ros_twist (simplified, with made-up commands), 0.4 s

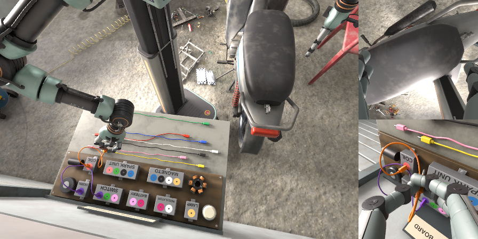R 100 -532 140, -27 -55 -79, 62 53 -58, 0, tips 0 -7 144, 12 -2 142, -12 13 147. L 502 326 221, 0 0 -100, 0 -100 0, 126, tips 0 75 145, 12 -74 147, -12 -74 147. Base. Camera 501 -447 844, -32 24 -91, 76 64 -10

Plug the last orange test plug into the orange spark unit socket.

right_twist: {linear: {x: 0.053, y: -0.111, z: -0.090}, angular: {x: -0.37, y: -1.00, z: -0.56}}
right_gripper: {position: 0.000}
right_thumb: {thumb_x: 0.000, thumb_y: 0.012, thumb_z: -0.010}
right_index: {index_x: 0.000, index_y: -0.010, index_z: -0.007}
right_middle: {middle_x: 0.000, middle_y: -0.010, middle_z: -0.007}
left_twist: {linear: {x: 0.000, y: -0.001, z: 0.000}, angular: {x: 0.00, y: 0.00, z: 0.00}}
left_gripper: {position: 0.126}
left_thumb: {thumb_x: 0.000, thumb_y: 0.000, thumb_z: 0.000}
left_index: {index_x: 0.000, index_y: 0.000, index_z: 0.000}
left_middle: {middle_x: 0.000, middle_y: 0.000, middle_z: 0.000}
cmd_vel: {linear: {x: 0.000, y: 0.000}, angular: {z: 0.000}}
